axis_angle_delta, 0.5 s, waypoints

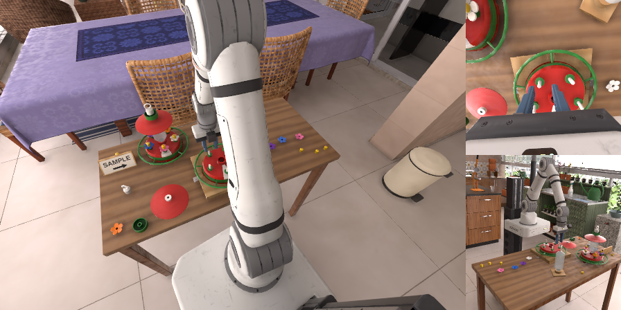R 488 -82 118, 1 0 -100, -14 -99 0, 32. Base. Head -31 52. Camera -12 112 740, 53 -32 -79, -51 -86 0

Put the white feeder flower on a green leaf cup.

position: -5.1 -14.0 -0.9; rotation: 0.00 0.00 -1.00 22.1; gripper: 5.4
base: 0.0 0.0 0.0
head: 0.1 0.0
